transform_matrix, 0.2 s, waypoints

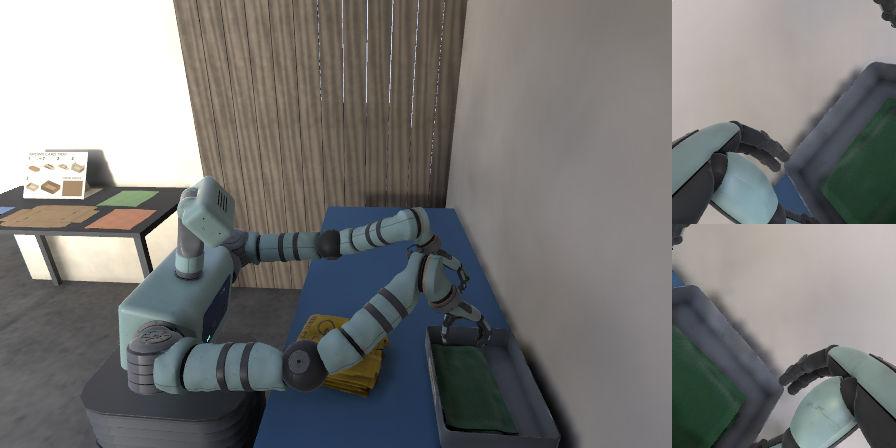R 727 -102 263, 0 0 -100, 100 6 0, 59, tips 12 5 104, 18 76 105, 3 76 105. L 727 94 263, 1 0 -100, -100 8 -1, 56, tips 12 -6 105, 18 -75 105, 3 -75 106. Base. Camera 523 -778 848, -9 90 -42, 100 9 -2
right matrix: -0.060 0.998 -0.002 0.727 0.998 0.060 -0.001 -0.102 -0.001 -0.002 -1.000 0.263; gripper: 0.059; thumb: 0.012 0.005 0.104; index: 0.018 0.076 0.105; middle: 0.003 0.076 0.105
left matrix: -0.075 -0.997 0.006 0.727 -0.997 0.075 0.002 0.094 -0.003 -0.005 -1.000 0.263; gripper: 0.056; thumb: 0.012 -0.006 0.105; index: 0.018 -0.075 0.105; middle: 0.003 -0.075 0.106
base: 0.000 0.000 0.000

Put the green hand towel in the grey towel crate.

right matrix: -0.060 0.998 -0.004 0.697 0.998 0.060 0.000 -0.112 0.000 -0.004 -1.000 0.269; gripper: 0.081; thumb: 0.013 -0.011 0.103; index: 0.018 0.087 0.105; middle: 0.003 0.090 0.105
left matrix: -0.075 -0.997 0.003 0.698 -0.997 0.075 0.002 0.103 -0.002 -0.002 -1.000 0.270; gripper: 0.081; thumb: 0.013 0.010 0.104; index: 0.018 -0.089 0.104; middle: 0.003 -0.089 0.106
